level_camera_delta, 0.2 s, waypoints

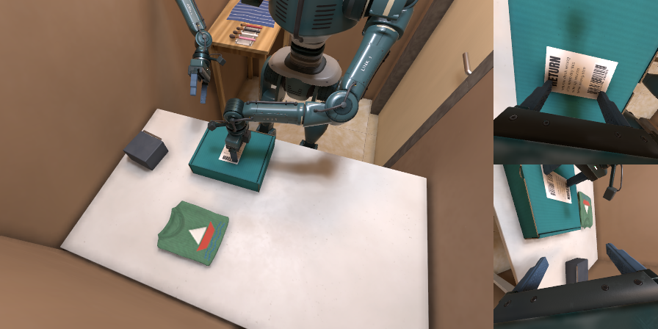R -213 645 667, -12 51 -85, -7 -86 -51, 110. L -60 744 487, 0 100 -1, 33 1 94, 86. Base. Camera 832, -4 87 49, 100 4 0

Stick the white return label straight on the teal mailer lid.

L500505500500500500500 B500500500
